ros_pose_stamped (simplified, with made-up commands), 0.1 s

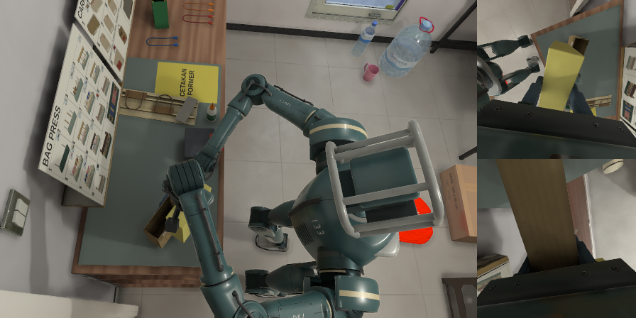R 522 15 144, 44 87 -20, -89 45 -1, 56. L 448 36 402, -2 -5 -100, 89 -45 0, 50. Base. Camera 409 281 1259, -8 -40 -91, -99 -8 12
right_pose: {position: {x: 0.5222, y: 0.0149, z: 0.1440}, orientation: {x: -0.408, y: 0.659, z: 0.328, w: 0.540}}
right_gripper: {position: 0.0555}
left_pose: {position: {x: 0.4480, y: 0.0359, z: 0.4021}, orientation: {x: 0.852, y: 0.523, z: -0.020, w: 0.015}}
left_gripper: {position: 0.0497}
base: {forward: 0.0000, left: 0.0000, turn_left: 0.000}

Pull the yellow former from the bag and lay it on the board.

right_pose: {position: {x: 0.5364, y: 0.0017, z: 0.1512}, orientation: {x: -0.350, y: 0.668, z: 0.339, w: 0.562}}
right_gripper: {position: 0.0497}
left_pose: {position: {x: 0.4234, y: 0.0524, z: 0.3910}, orientation: {x: 0.851, y: 0.522, z: -0.039, w: 0.035}}
left_gripper: {position: 0.0438}
base: {forward: 0.0002, left: 0.0001, turn_left: 0.000}
